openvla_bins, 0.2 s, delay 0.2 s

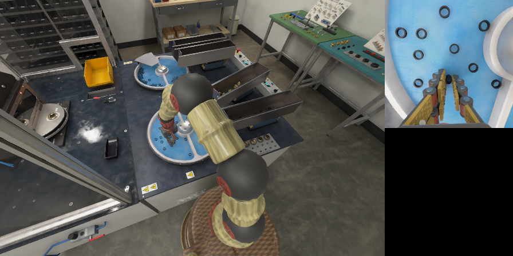R -136 96 1009, 0 58 81, 85 -43 30, 12. Base. Camera 902, 0 -58 -81

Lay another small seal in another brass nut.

135 125 118 128 128 128 20 128 128 128
